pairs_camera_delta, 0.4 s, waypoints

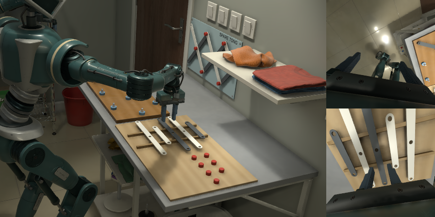R 23 39 1803, -8 90 42, -90 12 -41, 37. L -602 -372 2161, -7 90 42, 96 17 -21, 110. Base. Camera 862, 7 -91 -42

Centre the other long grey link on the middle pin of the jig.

R: position x=+6 y=+20 z=-4 rotation rx=-0.1 ry=+0.2 rz=-0.1 | L: position x=+0 y=+0 z=+0 | base forward=+0 left=+0 turn_left=+0.0
